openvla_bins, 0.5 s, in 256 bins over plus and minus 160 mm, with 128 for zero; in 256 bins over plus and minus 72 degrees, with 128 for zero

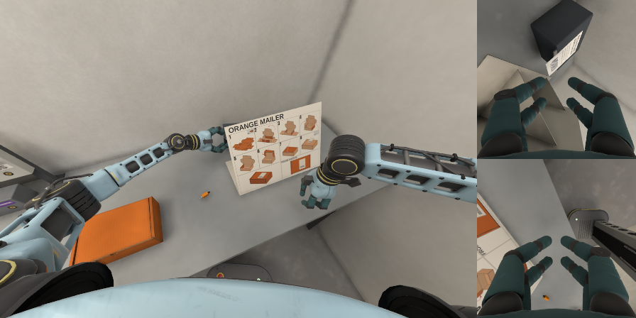R 229 125 521, 0 60 80, -6 80 -60, 12, tips 19 -14 131, 19 14 131, -19 14 131, -19 -14 131. L -66 -88 718, 72 -16 67, -6 -98 -17, 32, tips 19 24 131, 19 -24 131, -19 -24 131, -19 24 131. Base. Head 4 53. Camera 653, 0 -60 -80

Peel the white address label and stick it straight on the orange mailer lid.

128 128 128 128 128 128 28 128 128 128 128 128 128 128 128 128 128 128 128 138 128 134 128 128 128 73 128 128 128 128 128 128 128 128 128 128 128 128 128 128 128 128 128
